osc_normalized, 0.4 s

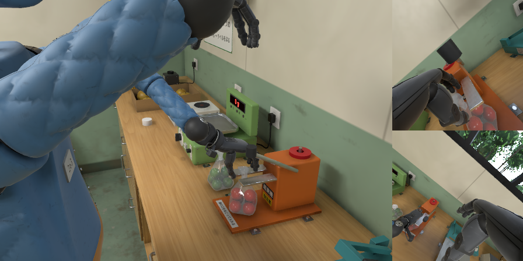R 461 35 603, 0 0 -100, 100 0 0, 96, tips 17 -13 122, 29 106 124, 6 107 125, -18 107 121. L 602 188 171, 26 1 -97, -97 0 -26, 57, tips 17 -10 124, 27 -83 125, 6 -84 124, -16 -83 121. Camera 198 -625 710, 27 87 -41, 95 -30 -2

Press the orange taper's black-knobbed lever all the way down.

[0.000, 0.000, 0.000, 0.000, 0.000, 0.000, -1.00, 0.000, 0.000, 0.000, 0.000, 0.000, 0.000, 0.000, 0.000, 0.000, 0.000, 0.000, 0.000, -0.001, 0.007, 0.160, 0.000, 0.000, 0.000, -0.20, 0.000, 0.000, 0.000, 0.000, 0.000, 0.000, 0.000, 0.000, 0.000, 0.000, 0.000, 0.000]
